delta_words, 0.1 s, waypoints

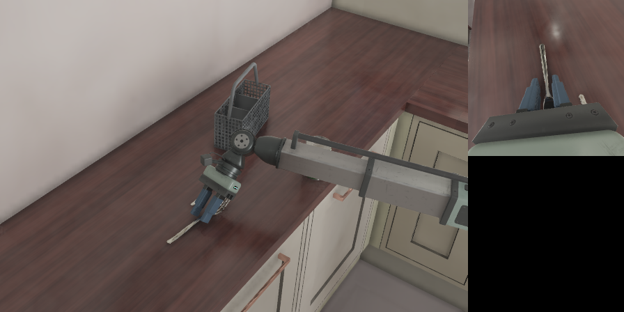R -61 1042 1101, -50 69 -53, -72 0 69, 26. Camera 1065, 1 61 79, 100 -2 0

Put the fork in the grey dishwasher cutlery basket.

R right 0 close 26
